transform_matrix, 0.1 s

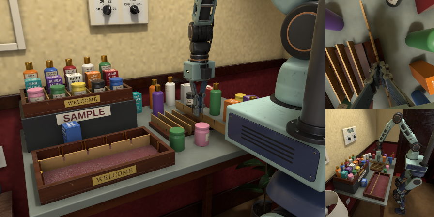R 454 -24 850, 0 0 -100, 0 -100 0, 3. Base. Camera -311 536 1192, 83 -45 -33, -48 -88 -2
matrix: 1.000 0.000 -0.002 0.454 0.000 -1.000 -0.002 -0.024 -0.002 0.002 -1.000 0.850; gripper: 0.003
base: 0.000 0.000 0.000

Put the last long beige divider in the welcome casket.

matrix: 1.000 0.026 -0.002 0.447 0.026 -1.000 -0.003 -0.018 -0.002 0.002 -1.000 0.886; gripper: 0.000
